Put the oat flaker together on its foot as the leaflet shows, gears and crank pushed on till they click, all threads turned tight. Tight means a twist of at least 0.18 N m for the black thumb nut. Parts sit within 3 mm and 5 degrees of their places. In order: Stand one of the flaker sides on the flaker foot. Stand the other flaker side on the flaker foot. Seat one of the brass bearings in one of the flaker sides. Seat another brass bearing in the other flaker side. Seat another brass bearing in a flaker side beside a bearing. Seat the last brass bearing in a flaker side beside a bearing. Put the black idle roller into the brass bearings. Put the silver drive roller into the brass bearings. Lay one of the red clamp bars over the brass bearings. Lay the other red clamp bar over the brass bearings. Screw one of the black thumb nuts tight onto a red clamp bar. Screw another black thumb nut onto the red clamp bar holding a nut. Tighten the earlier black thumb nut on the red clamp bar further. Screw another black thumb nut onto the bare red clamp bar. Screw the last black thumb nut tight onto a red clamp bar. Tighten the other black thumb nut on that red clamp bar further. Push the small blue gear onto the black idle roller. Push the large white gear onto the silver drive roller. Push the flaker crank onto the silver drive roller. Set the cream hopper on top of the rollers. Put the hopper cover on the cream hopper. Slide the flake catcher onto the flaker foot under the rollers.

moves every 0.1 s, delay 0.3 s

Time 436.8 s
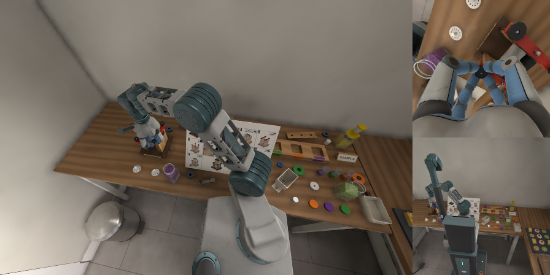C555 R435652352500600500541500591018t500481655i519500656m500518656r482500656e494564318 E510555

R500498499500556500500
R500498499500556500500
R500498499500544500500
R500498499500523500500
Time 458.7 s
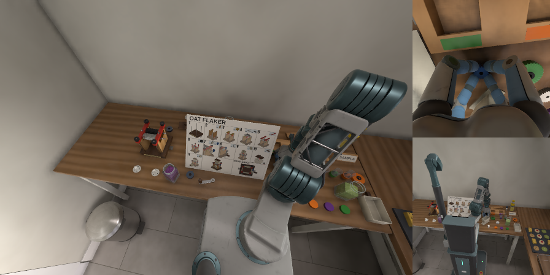C555 R602686338500600500548500412022t500480656i521500656m500521657r479500656e586554317 E510555

R519492498499499500500
R521500497
R514505498499499499500
R507507499
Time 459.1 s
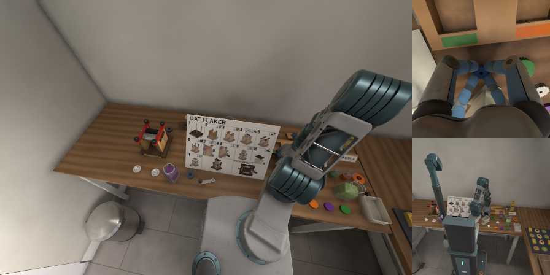C555 R604682338500600500548500412022t500480656i521500656m500521657r479500656e585552313 E510555

hold
R500502500
hold
hold
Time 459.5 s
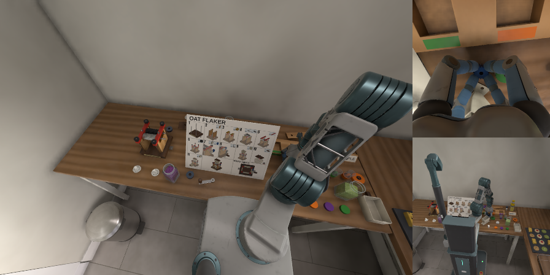C555 R610683337501600499549499413022t500480656i521500656m500521657r479500656e589553313 E510555

R500503501
R500506501500500501500
R500507501
R500505500
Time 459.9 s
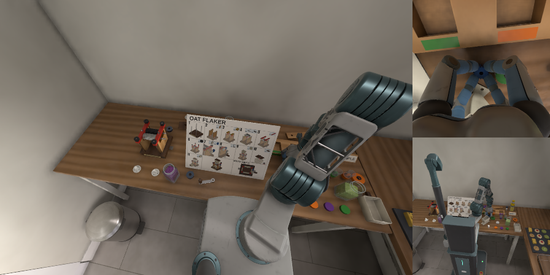C555 R610684337501600499549498413022t500480656i521500656m500521657r479500656e589553314 E510555

R500503500
R500502500
hold
hold
